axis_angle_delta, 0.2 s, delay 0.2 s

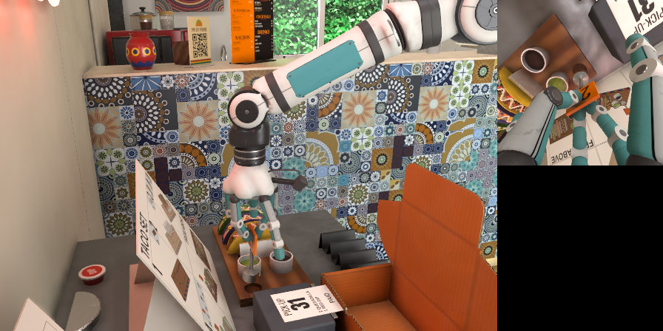R 747 -235 969, 0 0 -100, 100 0 0, 2, tips 0 -9 145, 89 -29 145, 6 7 146, -6 7 146, -89 -29 145. Base. Camera 931 481 1360, -23 -92 -32, -97 25 -2

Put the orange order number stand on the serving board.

position: -0.4 0.0 -2.3; rotation: 0.66 0.29 0.69 0.7; gripper: 0.0; thumb: 0.0 0.8 -0.5; index: 0.0 0.0 0.0; middle: -0.9 -1.1 -0.9; ring: 0.9 -1.1 -0.9; little: 0.0 0.0 0.0
